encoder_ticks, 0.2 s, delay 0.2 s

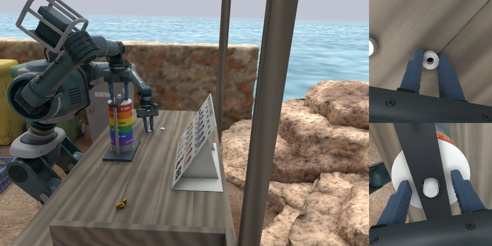R joints 130 17 -98 112 -53 81 -1, 303 -3 265, 1 0 -100, 100 1 1, 53. L joints 87 66 -107 122 -100 60 -2, 390 226 18, 12 -22 -97, -86 -51 1, 20. Torso joints 301. Base. Camera 645 -1167 613, -4 93 -37, 100 5 2
3529,2242,933,3327,1447,2968,2034,53,3040,2799,835,3432,909,2729,2020,20,301,0,0,2048

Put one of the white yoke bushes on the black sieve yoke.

3564,2296,970,3294,1496,3033,2026,53,3100,2816,888,3468,984,2809,2036,10,301,0,0,2048
